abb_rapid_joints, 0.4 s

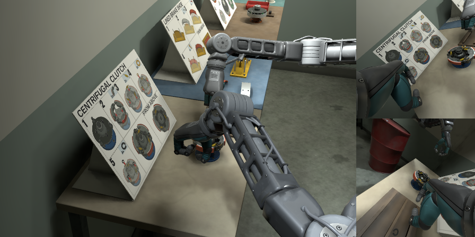R joints 58 38 -53 80 97 -84 -64, 562 -171 71, -1 1 -100, -12 99 1, 10, tips 17 29 106, 18 65 107, 7 43 74, -10 40 66. L joints 65 64 -60 121 63 -72 37, 521 224 160, 0 1 -100, -95 30 0, 7, tips 17 -31 107, 18 -63 108, 6 -43 74, -10 -40 66. Torso joints 289. Base. Camera 290 990 802, 28 -79 -55, -94 -34 1
T_ROB_R: MoveAbsJ [58.3,38.5,-53.0,80.2,96.9,-84.3,-64.4], vmax, fine, tool0;
T_ROB_R: g_MoveTo 9.6;
T_ROB_R: Set_thumb [17.3,29.4,106.1];
T_ROB_R: Set_index [17.7,64.6,107.4];
T_ROB_R: Set_middle [6.6,43.5,73.9];
T_ROB_R: Set_ring [-10.2,40.3,65.8];
T_ROB_L: MoveAbsJ [65.3,64.1,-60.1,121.1,62.6,-72.1,37.5], vmax, fine, tool0;
T_ROB_L: g_MoveTo 7.5;
T_ROB_L: Set_thumb [17.3,-30.8,106.6];
T_ROB_L: Set_index [18.0,-63.3,107.5];
T_ROB_L: Set_middle [6.0,-43.4,74.0];
T_ROB_L: Set_ring [-9.8,-40.2,65.6];
Set_torso [289.1];
Set_base [0.0,0.0,0.0];

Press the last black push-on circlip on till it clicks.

T_ROB_R: MoveAbsJ [57.1,41.1,-53.1,73.8,97.7,-83.1,-70.3], vmax, fine, tool0;
T_ROB_R: g_MoveTo 10.2;
T_ROB_R: Set_thumb [17.3,29.2,106.0];
T_ROB_R: Set_index [17.6,64.0,107.3];
T_ROB_R: Set_middle [6.6,43.4,73.8];
T_ROB_R: Set_ring [-10.2,40.3,66.0];
T_ROB_L: MoveAbsJ [65.4,64.1,-60.1,121.1,62.6,-72.2,37.4], vmax, fine, tool0;
T_ROB_L: Set_index [17.9,-63.7,107.4];
T_ROB_L: Set_middle [5.8,-43.7,73.6];
T_ROB_L: Set_ring [-9.8,-40.4,65.5];
